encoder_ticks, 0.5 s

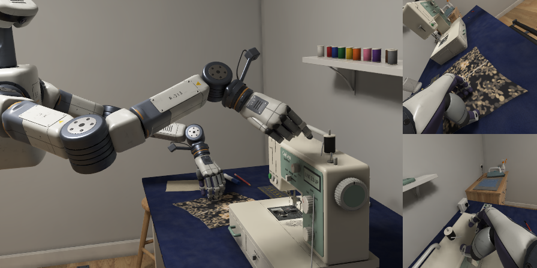R joints 74 53 -57 80 30 -74 116, 745 -460 1102, 73 15 -67, 21 -98 0, 29, tips 15 16 124, 15 77 125, 6 44 74, -10 40 66, -21 39 60. L joints 60 31 -69 56 100 -59 -65, 643 175 766, 1 -1 -100, -26 97 -1, 44, tips 15 -17 124, 21 -76 125, 4 -77 125, -12 -77 122, -27 -79 109. Torso joints 673. Base. Camera 329 -1536 1342, 17 96 -20, 98 -19 -5
2891,2652,1405,2962,2387,1212,3373,29,15,16,124,15,77,125,6,44,74,-10,40,66,-21,39,60,2726,2402,1264,2688,3190,1378,1307,44,15,-17,124,21,-76,125,4,-77,125,-12,-77,122,-27,-79,109,673,0,0,2048

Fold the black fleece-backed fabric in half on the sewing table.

2891,2652,1405,2961,2387,1212,3373,29,14,17,124,15,77,125,6,44,74,-10,40,65,-21,39,60,2716,2392,1267,2668,3190,1383,1291,42,15,-20,124,21,-74,125,4,-74,125,-12,-75,122,-27,-77,109,673,0,0,2048
